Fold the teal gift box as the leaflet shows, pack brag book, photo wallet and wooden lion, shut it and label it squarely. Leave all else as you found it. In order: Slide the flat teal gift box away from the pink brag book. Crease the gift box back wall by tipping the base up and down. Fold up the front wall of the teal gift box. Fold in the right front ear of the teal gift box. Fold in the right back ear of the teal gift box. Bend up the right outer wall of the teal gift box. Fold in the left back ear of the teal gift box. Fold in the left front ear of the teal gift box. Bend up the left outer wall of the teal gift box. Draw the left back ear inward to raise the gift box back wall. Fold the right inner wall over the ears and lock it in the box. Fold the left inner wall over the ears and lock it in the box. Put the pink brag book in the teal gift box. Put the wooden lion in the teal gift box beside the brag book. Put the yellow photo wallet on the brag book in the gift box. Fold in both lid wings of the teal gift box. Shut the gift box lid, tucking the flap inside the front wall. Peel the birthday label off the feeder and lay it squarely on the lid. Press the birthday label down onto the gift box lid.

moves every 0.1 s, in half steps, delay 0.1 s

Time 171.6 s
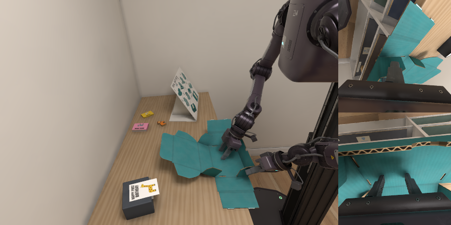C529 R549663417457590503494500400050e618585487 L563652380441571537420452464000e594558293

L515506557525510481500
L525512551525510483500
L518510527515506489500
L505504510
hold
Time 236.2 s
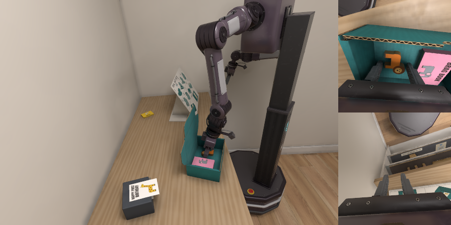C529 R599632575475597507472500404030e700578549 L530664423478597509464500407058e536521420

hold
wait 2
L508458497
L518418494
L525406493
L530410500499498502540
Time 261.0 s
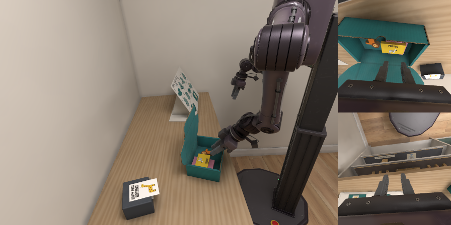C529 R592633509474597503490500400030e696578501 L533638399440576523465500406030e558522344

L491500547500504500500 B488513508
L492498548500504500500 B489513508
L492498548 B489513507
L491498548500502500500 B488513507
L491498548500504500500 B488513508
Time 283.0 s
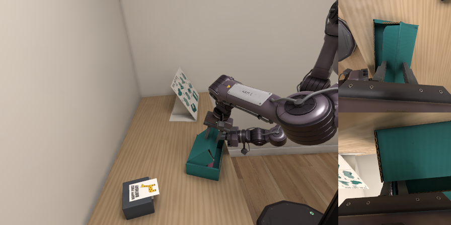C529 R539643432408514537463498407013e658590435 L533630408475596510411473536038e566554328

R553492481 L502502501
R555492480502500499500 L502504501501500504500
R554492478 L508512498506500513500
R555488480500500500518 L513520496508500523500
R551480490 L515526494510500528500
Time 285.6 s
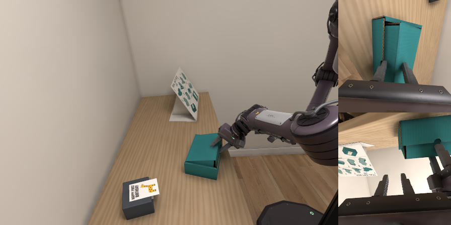C529 R569628432408514537463500407031e682586450 L539642407445581521425441530038e569558317

L513514496495500489500
R502498499 L521518494497500490500
L521520492498500492500
L513522494
L508526498499500498500
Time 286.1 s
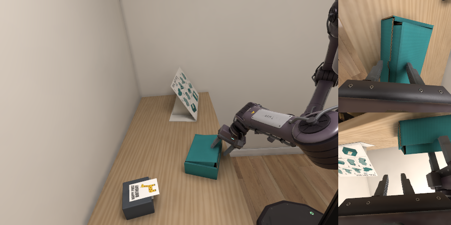C529 R569628432408514537463500407031e682586450 L542647406453586518420449531060e571561318

L506528498
L504526499
L502514499
hold
hold
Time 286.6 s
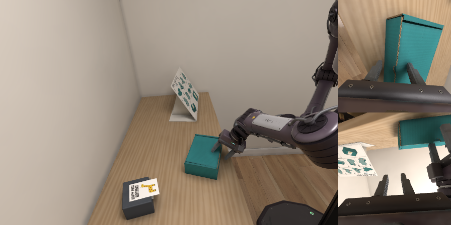C529 R569628432408514537463500407031e682586450 L542652406453586518419449531061e572562319

hold
L509480495e495494495
L515456494
L513440494
R505498503 L519442486
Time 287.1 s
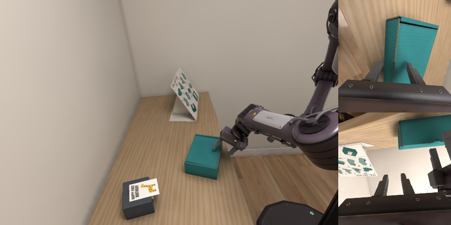C529 R569628432408514537463500407031e682586450 L545645405453587518419450531060e571560316

R508492521 L526460453
R514486542 L533480418
R517484551 L538490400
R515484552 L540490399e510460412
R515486552 L538488400e513452415
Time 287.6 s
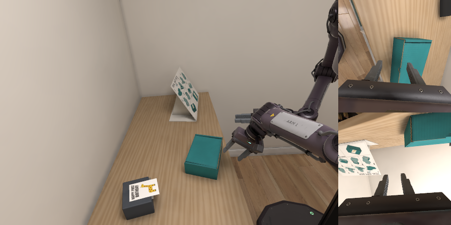C529 R572625443408514537463500407031e686582459 L554638384453587518419450531060e574554295

R515486554 L536488400e520446415
R517486551 L539490402
R517484551 L539490402
R517484551 L538490400
R516488550 L536490407
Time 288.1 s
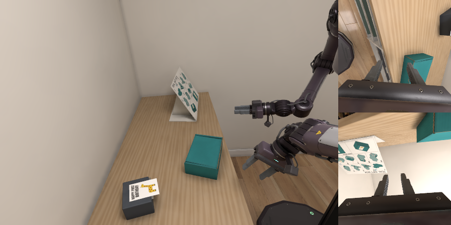C529 R576621457408514537463500407031e691574470 L564635357454587518419450531060e583538272

R509492531e500484523 L522492444
Re494496510 L508498483
hold
L501500502
hold
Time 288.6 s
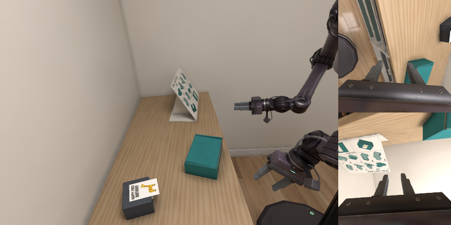C529 R576620461408514537463500407031e691572473 L566634350454587518419450531060e587534266

hold
R508498498 L505500496
hold
hold
hold
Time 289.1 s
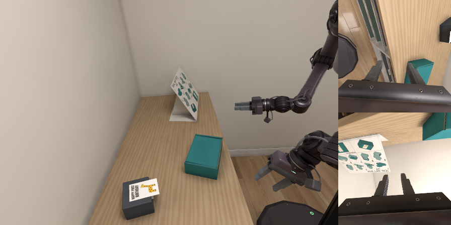C529 R577620461408514537463500407031e691572473 L567634349454587518419450531060e588534266

L502498499 B503502502
B512507507
B525514514
B536521521
B542526525
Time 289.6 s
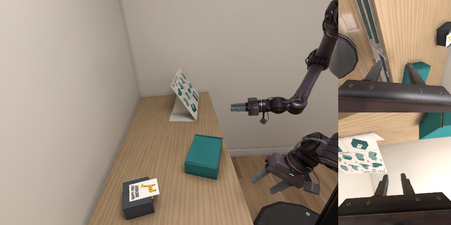C529 R564620456407514533466499406031e676572472 L558634343452586516418450528060e581534261

B545527526
B542525525
B535521521
B525515515
B513508508
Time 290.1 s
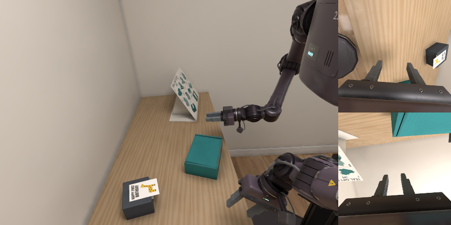C529 R531620439404515525474500403031e644572466 L535635327452587512416450521060e568534248

hold
hold
R505498503
hold
hold
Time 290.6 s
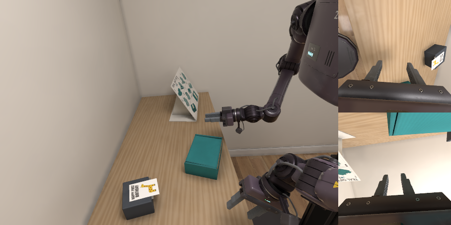C529 R532620440404514525475500403031e643572466 L536634327451587512416450521060e567534247

hold
hold
hold
L506498501
L504498501500500500470
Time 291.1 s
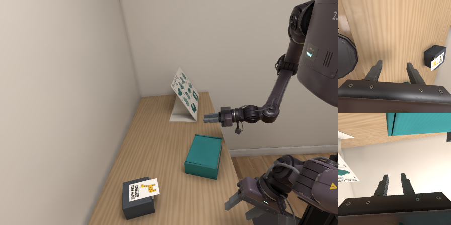C529 R531620439404514525475500403031e643572466 L535634327452587512416450520060e567534247

R508504499499500492500 L481500511505502507500
R519512493495498479500 L449500528511506521500
R529518490493498469500 L433500536516510528500
R531520491493498467500 L429498539519510532500
R531518489493496467500 L429496537517510532500
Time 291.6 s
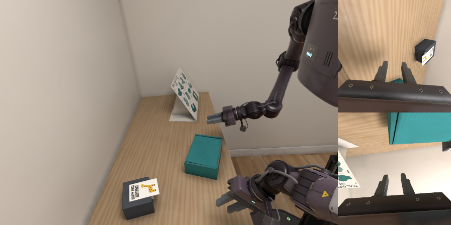C529 R536623438409535523476501403031e645567471 L522635334438575524427434519030e563539251

R531518489491496467500 L429496539517510532500e471530535
R531518489491498469500 L427498539519510532500e469532539
R531520489493498469500 L427500539519510532500e474536540
R531520489493498467500 L429500539517510530500e476540544
R531518489493498467500 L431498538517508530500e479540548
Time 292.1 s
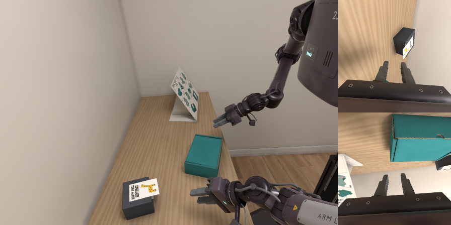C529 R544629435424563517479500402031e645560477 L502635345423549541452413512030e556548261

R531518489493496467500 L431498536519508530500e482544553
R531518489491496467500 L431498536519510530500e484546559
R529518490491498469500 L431498538517510530500
R531518489493498469500 L429498539517508530500
R525512492497498476500 L451500527513506522500
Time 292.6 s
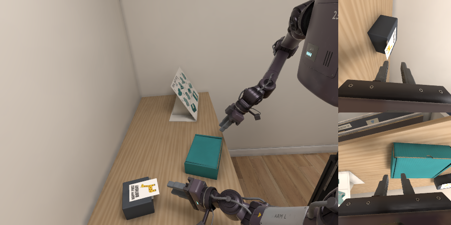C529 R552634432446584510481500402031e643554482 L481634356418517554479402499030e553561278

R514506498498498488500 L481498509
L500498498500500502500
hold
hold
hold
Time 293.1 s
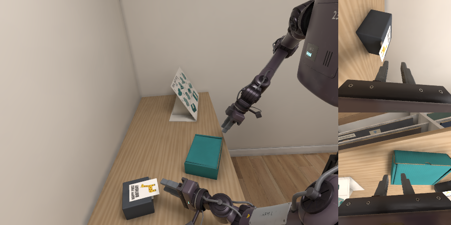C529 R554635432451587509482500402031e644553482 L479634357418512555483401497030e553564282

hold
R498500498 L498500498
L498498498
R500498498
hold
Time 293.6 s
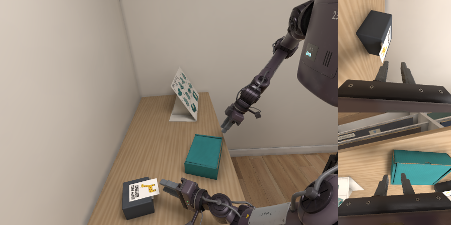C529 R553635432451587509482500402031e644554482 L478635357418513555483402497030e553564282

hold
L495522507
L488542516
L485548522
L479542521
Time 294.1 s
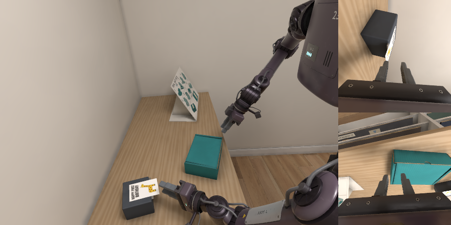C529 R553635432451587509482500402031e644554482 L475642360418512555483401497030e555570290

L471528524
L465514525
L476504516
hold
hold
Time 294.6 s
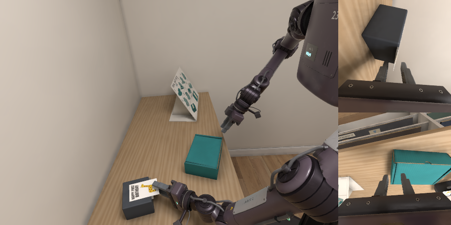C529 R553635432451587509482500402031e644554482 L469646365418512555483402497030e557575302

L504496497500500500470
hold
hold
hold
hold
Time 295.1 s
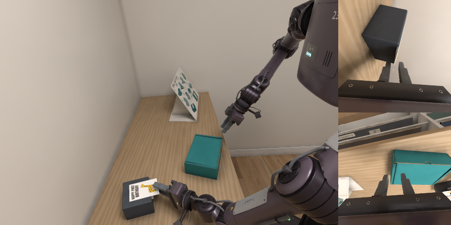C529 R553635432451587509482500402031e644554482 L469646365418513555483402497004e557574302

hold
L502508498
hold
hold
hold
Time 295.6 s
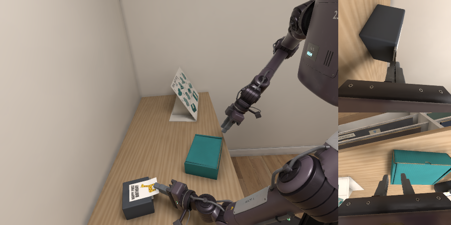C529 R553635432451587509482500402031e644554482 L469645365418511555485401497000e557575302

L505488495
L511470492e470466450
L517456489
L518450487
L519450489
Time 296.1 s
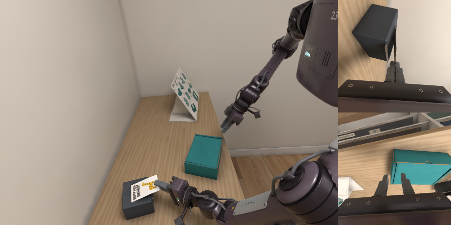C529 R553635432451587509482500402031e644554482 L471637363418513555483402497000e552567290

R498498502502500500500 L520456497
R477488520510504503500 L540472522500508500500
R455476537521506505500 L564486547500514500500
R443472541525508504500 L579494557502516502500e499504506
R436474536525508502500 L584494552502514502500e499506508
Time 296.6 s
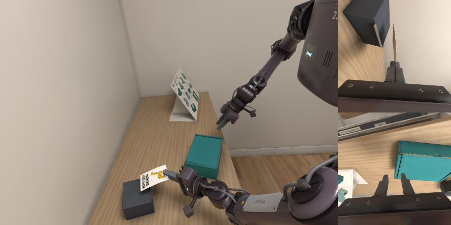C529 R544631438449583522478512403031e639558481 L485631371422513562483402498000e550563285

R431478524520508501500 L588496548500516500500e503506506
R427480513516510500500 L591498543500516500500e507508505
R427486497512512496500 L593500541500516500500e507510507
R429492482507512493500 L591500541500516500500e507512509
R433500467498514488500 L589498542500516502500e508514511
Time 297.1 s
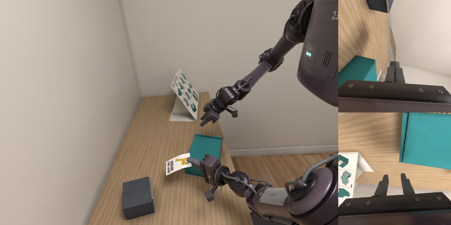C529 R524627440455581538469526408031e621570473 L509631384432513572482402501000e552565286

R441508458490514485500 L591498539502516502500e508514515
R457512454486512484500 L593500541502516500500e516518510
R471514454484510484500 L591498541500516500500e523522505
R487514453482510485500 L593500541500516500500e520522509
R504510457480506485500 L587500544500516500500e511518521
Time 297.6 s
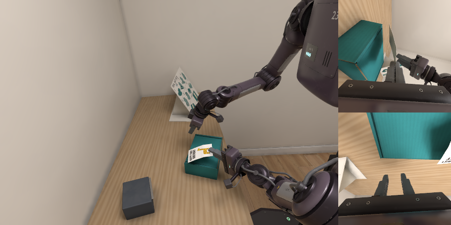C529 R513631428472591530462519409031e611584449 L534631395444512582483402503000e556570289

R525506462476502485500 L569504557500518500500e503514532
R543504465474500488500 L542508569500520500500e494510541
R558500469476498489500 L496516571500520500500e485502547
R563496475479496493500 L457518565500518500500e481494547
R540498486485498496500 L461512538
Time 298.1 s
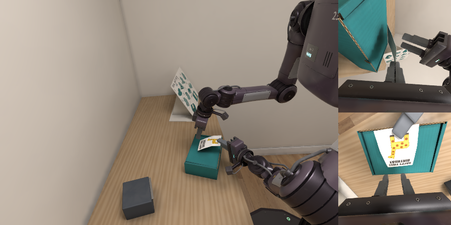C529 R525631419483598508464502407031e623590430 L539634413459512590484401506000e555572300

R516500496
L502500498
hold
hold
hold
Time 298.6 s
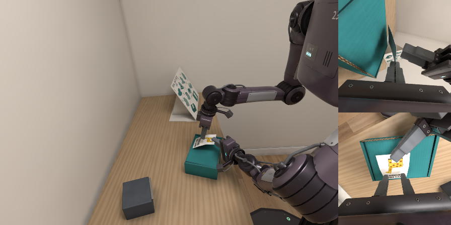C529 R526632418484598506465500406031e624590428 L537634414460512591484402506000e554572301

R502498500
L502498500
R502498500
hold
R502498500
hold
R496506503 L504506499
R487520506 L506518499
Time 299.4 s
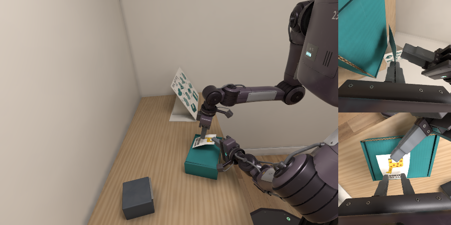C529 R526632419484598506465500406031e624590428 L537634414460512591484402506000e555572301

R481528507 L506526497
R479530507 L508528497
R479530507 L510528497
R479530507 L510528497e525518504
R485532506 L508520497e522516501
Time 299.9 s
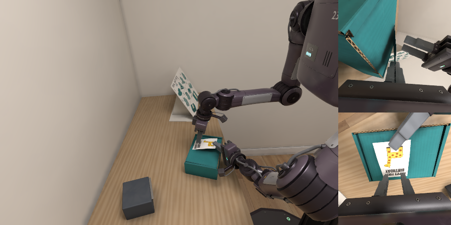C529 R520640421484599506464500407031e619590427 L539642414460512591484402506000e560577304

R490530503 L506508497e510508501
R496526501 Le502500500
R500520500
R502512500
hold
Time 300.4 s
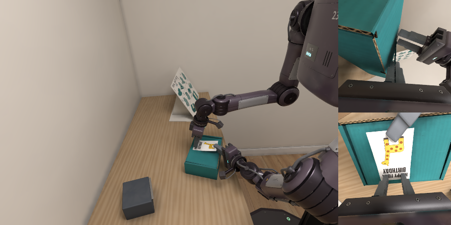C529 R518647422484598506465500407031e617590427 L540644413460512591484402506000e562578303

R504504499 L502500500500500500510
L502498500500500500508
R502506500 L502498500
hold
L516496496
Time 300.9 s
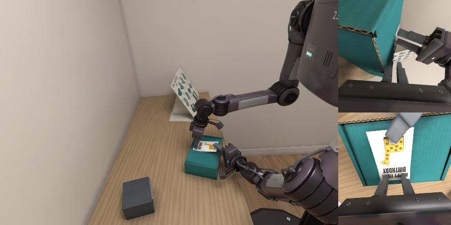C529 R518647422483598506465500406031e617590427 L540644413459512591484402506007e562578304

R502508500 L538490486
R502510500 L563486477
L559484473
L548486471500500500524
L533488461e511498462
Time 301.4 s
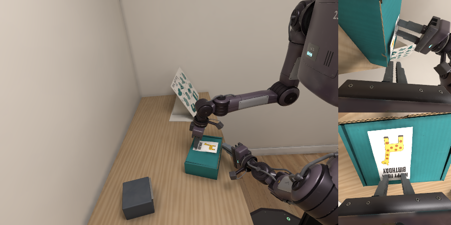C529 R518647422483598506465500406031e617590427 L552641409460513591484402507006e564578297

L521494465e511498464
L510496482e506500483
Le501500496
hold
hold
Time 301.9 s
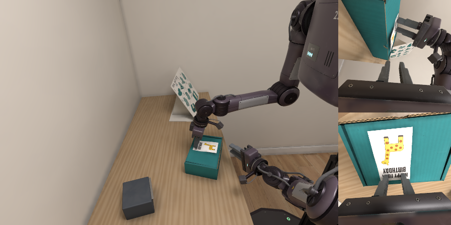C529 R518647422483598506465500406031e617590427 L555640403459513591484402507030e565578292

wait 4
L498500502
hold
L500500500
hold
hold
R506496499
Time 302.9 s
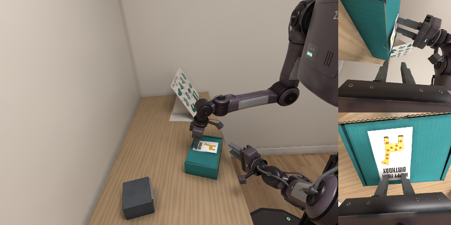C529 R518647422483598506465500406031e617590427 L555640403460513591484402506030e565578292

R514482496
R536480487
R559492477
R548514483
R521528493
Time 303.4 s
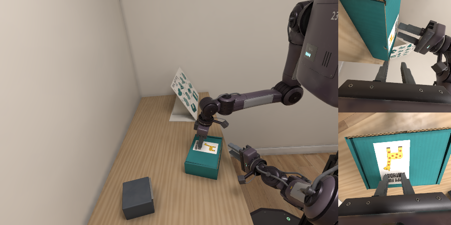C529 R526645418484598506465500406031e626590429 L555640403460513591484402506030e565578292

R504522497
R500508500
R502494500
R510480497
R536478487
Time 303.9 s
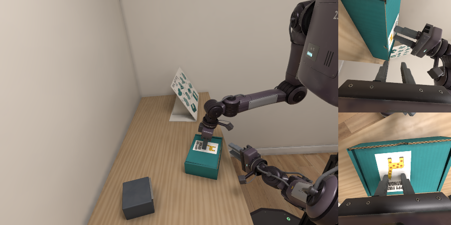C529 R528647418484599506465500406031e627590429 L555640403460513591484402506030e565578292

R559492477
R548514483
R519528493
R504524497
hold
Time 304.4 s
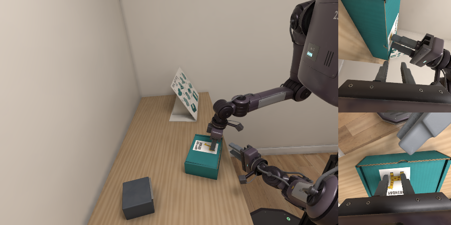C529 R537648415483598506465500407031e634588432 L555640403460513591484402507030e565578292

hold
hold
hold
R504468497500500500540 L511474478500500500540
R508428497500500500540 L518448459500500500540e492474443
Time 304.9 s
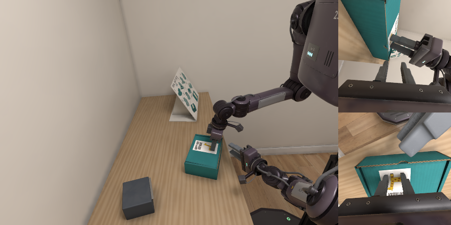C529 R537645414484599506465500406031e634589432 L556638402460513591484402507030e564577290

R517406491500500502540 L523438450500500500540e498470432
R531408487500500500540 L527440450502502502540
R536410487500500500540 L525440452502502502536
R533418489500500500532 L522444458e513468439
R519450495 L513466476e518482457
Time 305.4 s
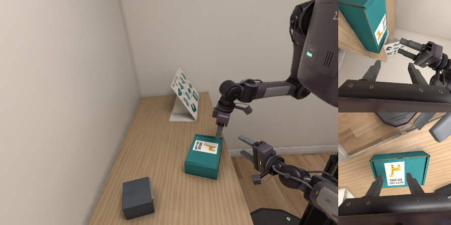C529 R544621412483598506465500406070e637587436 L561621388460513591484402506070e565568272

L505488491
hold
R500500502
hold
hold
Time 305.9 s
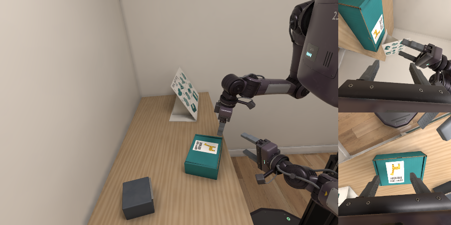C529 R545619412484598506464500407075e637587436 L562620387460512591484402506075e566567270

hold
hold
hold
L500500502
hold
hold
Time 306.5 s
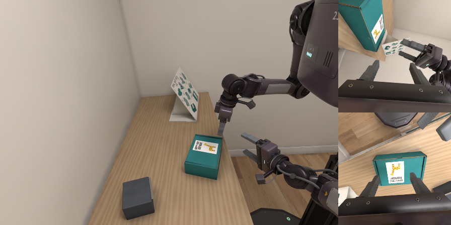C529 R545619411484598506464500407075e637587436 L562620387460512591484401506075e566567270

hold
hold
hold
hold
hold
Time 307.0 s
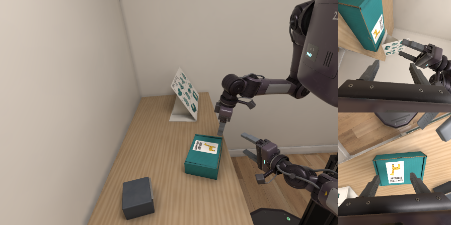C529 R545619411484598506464500407075e637587436 L562620387460512591484401506075e566567270

hold
